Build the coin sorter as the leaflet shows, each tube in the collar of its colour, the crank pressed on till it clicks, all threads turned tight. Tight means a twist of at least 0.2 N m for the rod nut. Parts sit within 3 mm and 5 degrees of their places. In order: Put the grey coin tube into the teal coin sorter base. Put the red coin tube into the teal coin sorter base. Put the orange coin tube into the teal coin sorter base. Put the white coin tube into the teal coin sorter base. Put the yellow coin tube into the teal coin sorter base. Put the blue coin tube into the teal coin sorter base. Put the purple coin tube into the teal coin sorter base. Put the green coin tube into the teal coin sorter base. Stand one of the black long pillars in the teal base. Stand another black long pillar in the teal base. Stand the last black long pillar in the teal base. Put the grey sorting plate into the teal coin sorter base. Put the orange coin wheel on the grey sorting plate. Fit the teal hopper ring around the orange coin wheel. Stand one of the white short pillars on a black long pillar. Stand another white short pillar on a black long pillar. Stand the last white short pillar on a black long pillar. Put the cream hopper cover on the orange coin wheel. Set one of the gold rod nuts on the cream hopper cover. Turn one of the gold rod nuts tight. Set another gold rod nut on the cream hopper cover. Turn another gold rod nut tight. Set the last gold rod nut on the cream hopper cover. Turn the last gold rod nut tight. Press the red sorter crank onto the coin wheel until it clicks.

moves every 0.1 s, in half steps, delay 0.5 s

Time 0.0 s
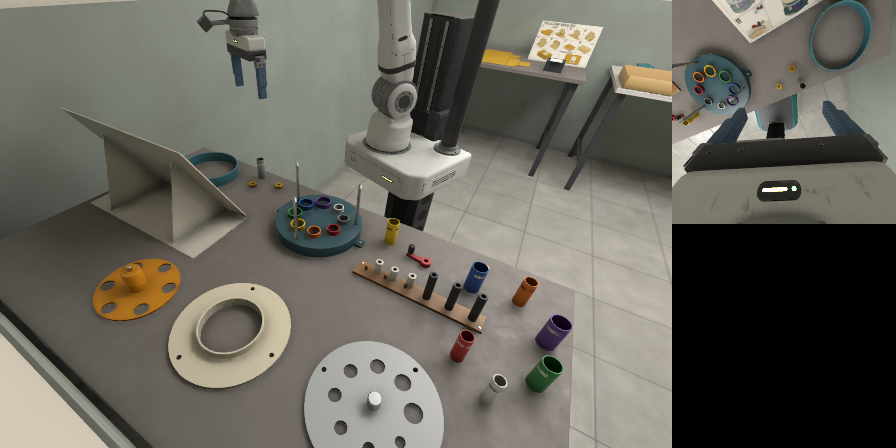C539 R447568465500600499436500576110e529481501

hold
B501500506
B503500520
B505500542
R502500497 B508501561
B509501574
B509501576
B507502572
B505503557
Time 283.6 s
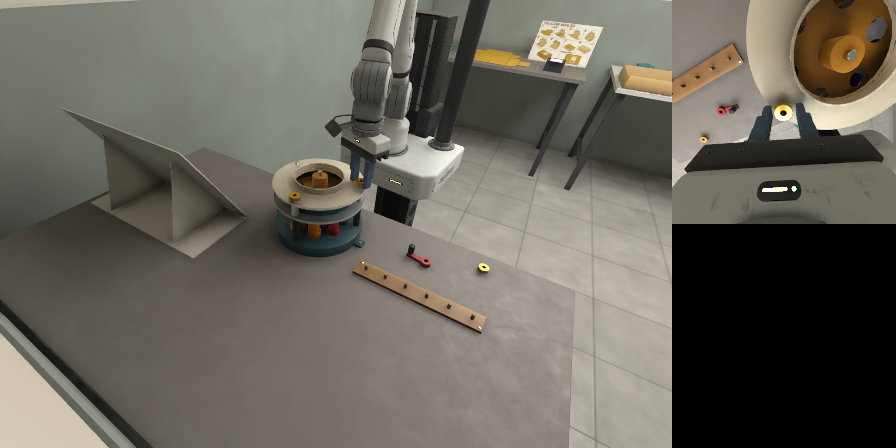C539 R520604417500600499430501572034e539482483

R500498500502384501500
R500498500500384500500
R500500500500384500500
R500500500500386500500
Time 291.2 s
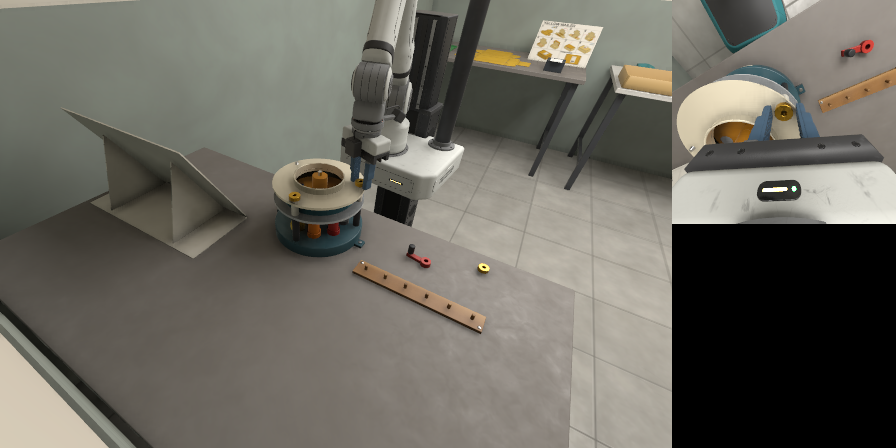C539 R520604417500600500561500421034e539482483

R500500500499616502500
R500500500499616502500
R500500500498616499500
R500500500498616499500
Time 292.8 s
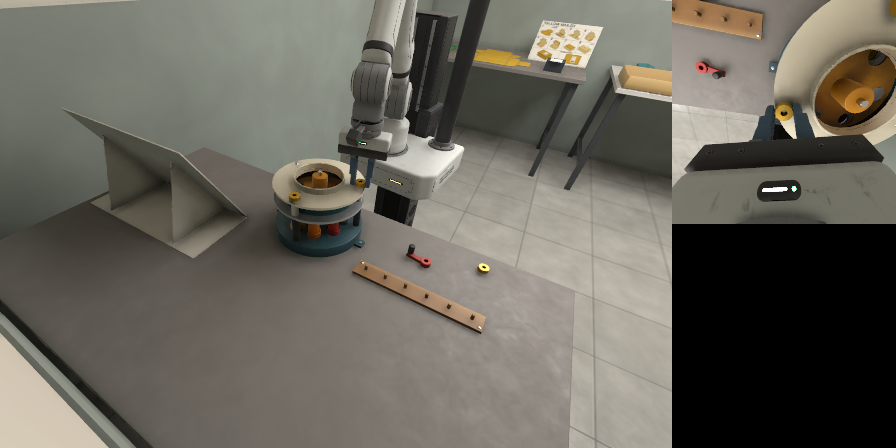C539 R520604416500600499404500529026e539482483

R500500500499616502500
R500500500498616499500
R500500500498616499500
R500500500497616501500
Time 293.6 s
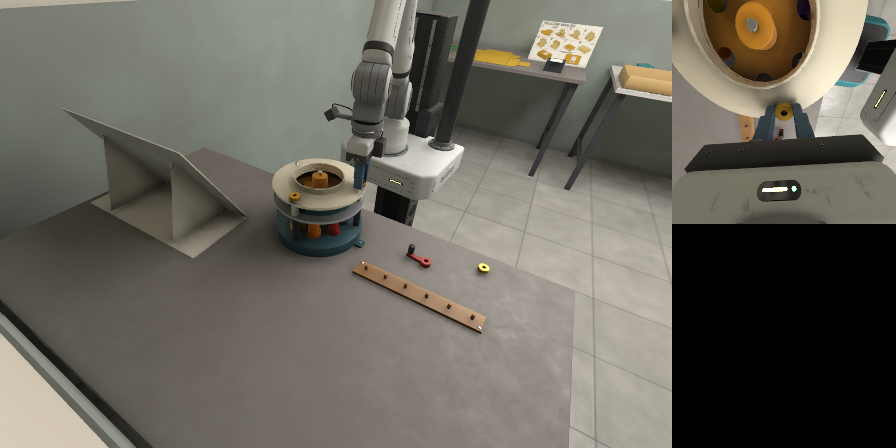C539 R520604417500600500548500588026e539482483

hold
R500500500500504500500
hold
R500500500500492500510
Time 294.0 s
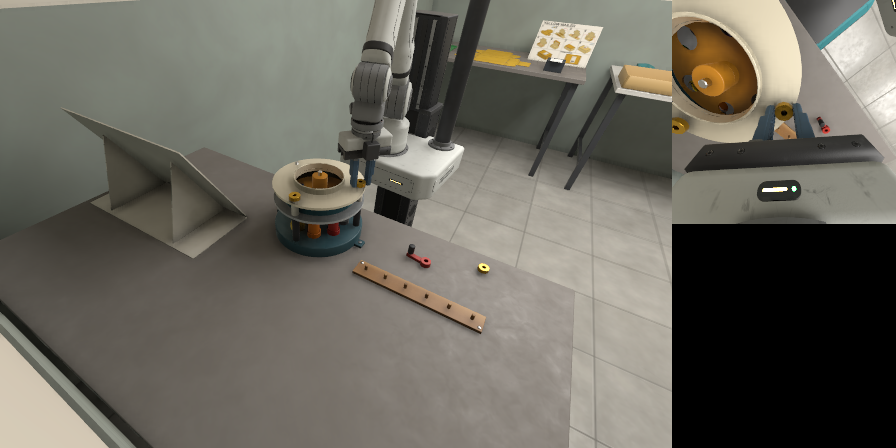C539 R520604417500600499594500534026e539482483

R500500500500454500508
R500500500500412500500
R500500500500390500500
R500498500500386500500
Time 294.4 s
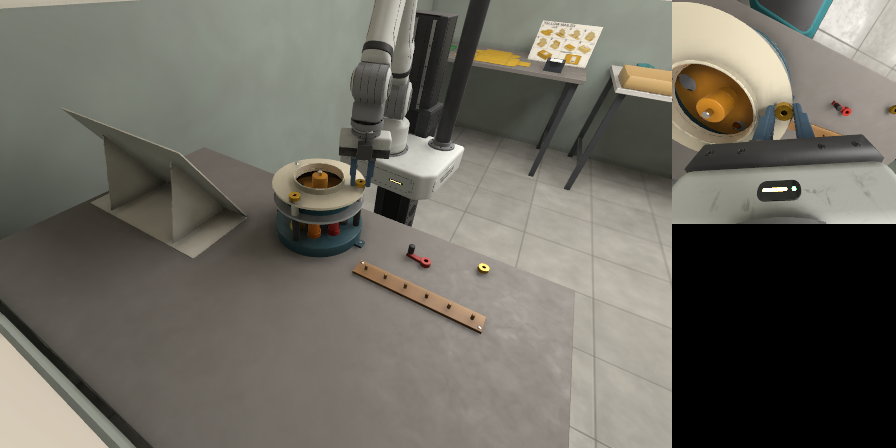C539 R520605417500600499600500493026e539482483

R500498500500384500500
R500500500500384500500
R500500500500384500500
R500500500500384500500
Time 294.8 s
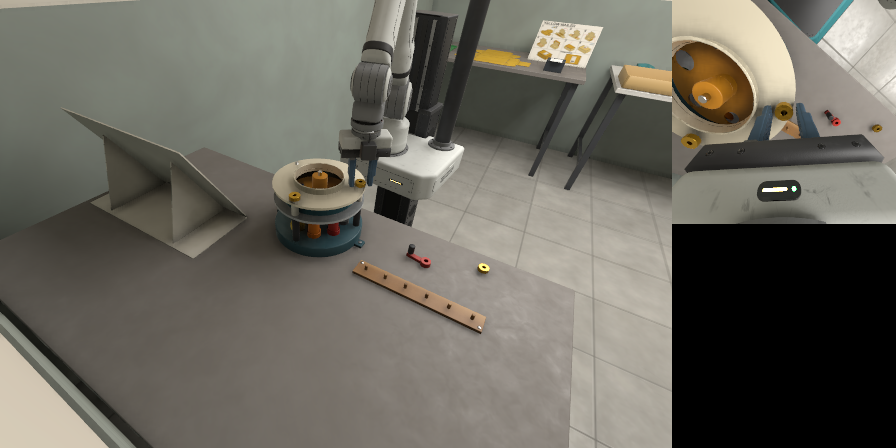C539 R520605417500600499597500525034e539482483

R500500500500386500500
R500500500502386501500
R500500500502384501500
R500500500500384500500
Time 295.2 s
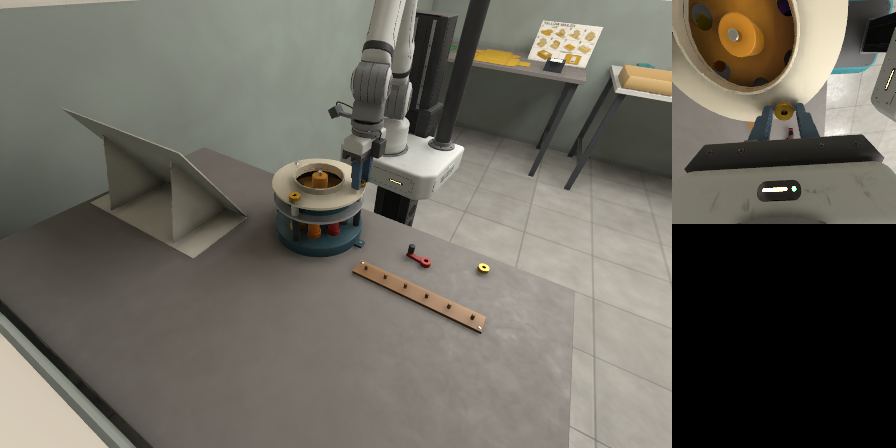C539 R520604416500600499547501588034e539482483

R499500502500384500500
R500498500500386500500
R500498500500386500500
R500500500502384501500
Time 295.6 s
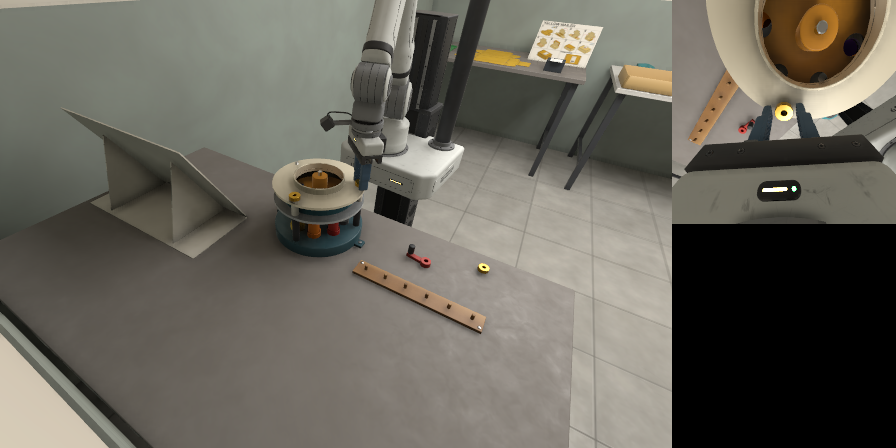C539 R520605416500600499466501594034e539482483

R500500500502384501500
R500500500500384500500
R500500500500386500500
R500500500500386500500
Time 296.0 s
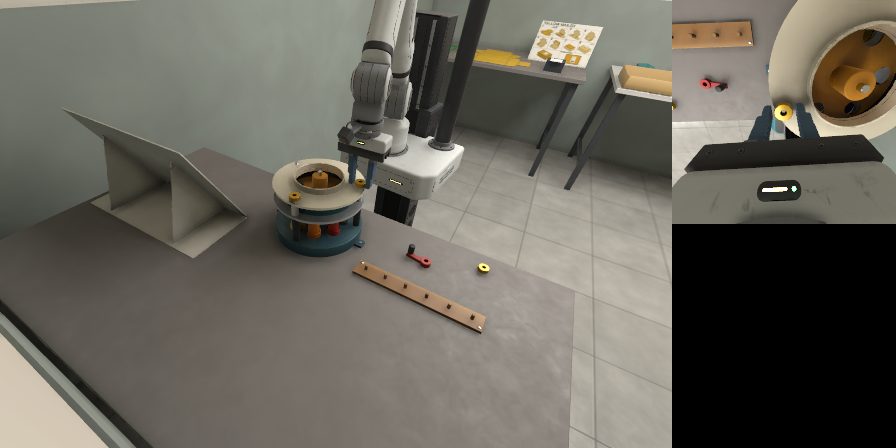C539 R520604417500600499407500538034e539482483

R500500500502384501500
R500500500502384501500
R502500501500384500500
R500500500500384500500
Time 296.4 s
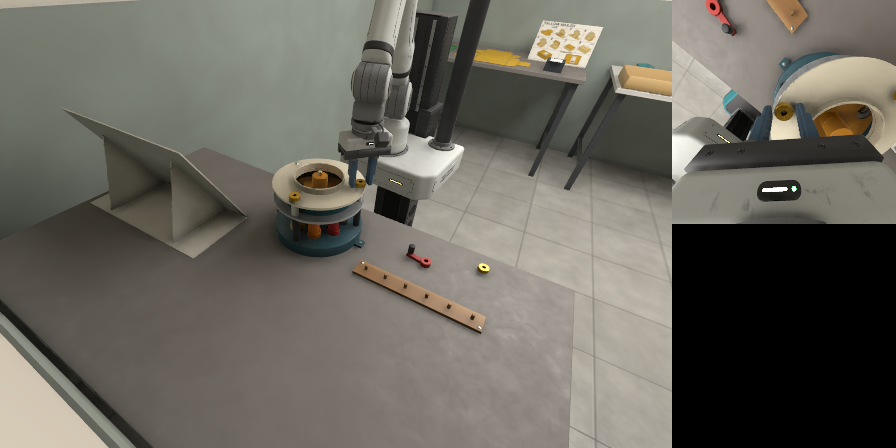C539 R520604416500600499410499456034e539482483

R499498502500386500500
R500498500500386500500
R500500500500384500500
R500500500500400500466
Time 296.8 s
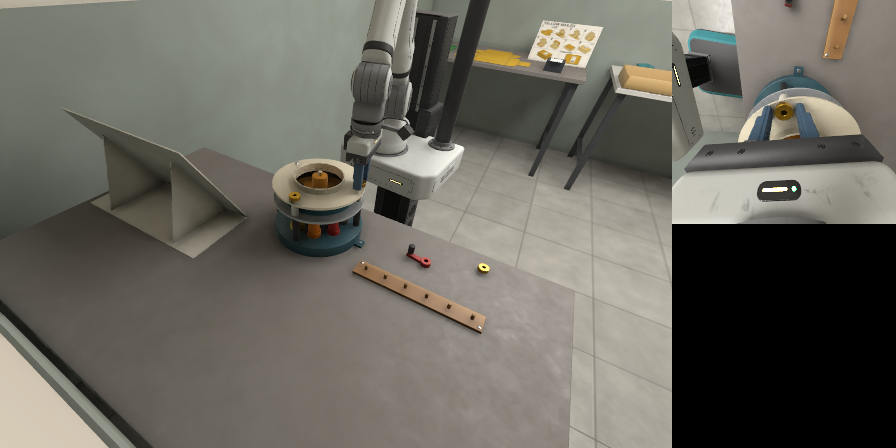C539 R520605416499600500472499404034e539482483

R500500500500478500500
R500500500500562500500
R500500500500606500500
R500500500500614500500
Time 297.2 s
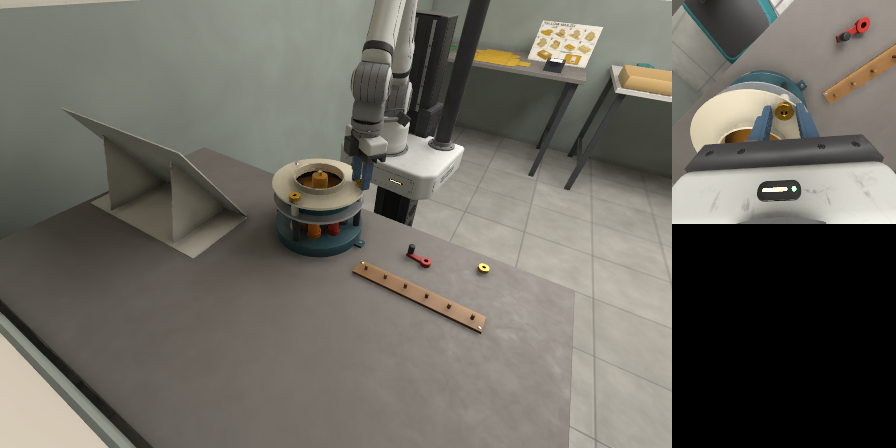C539 R520604417500600499543499410034e539482483

R500500500500614500500
R500500500500616500500
R500500500500616500500
R500500500498616499500
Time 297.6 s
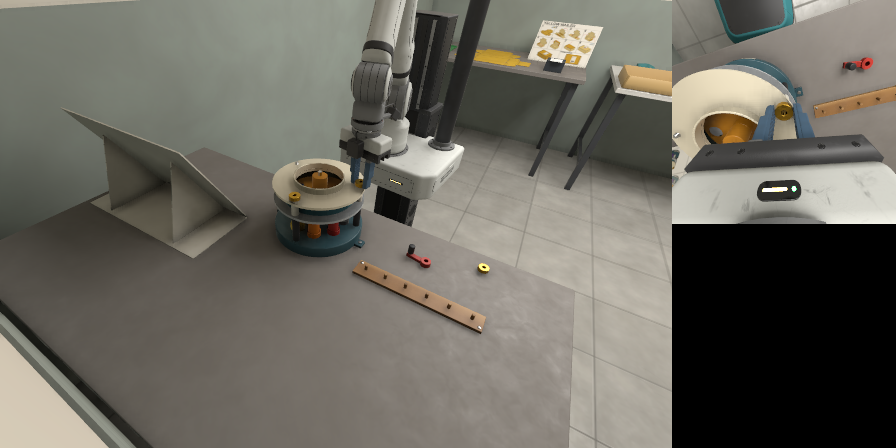C539 R520604417500600499568500427026e539482483

R500500500498614499500
R500500500499614502500
R500500500500616500500
R500500500500616500500
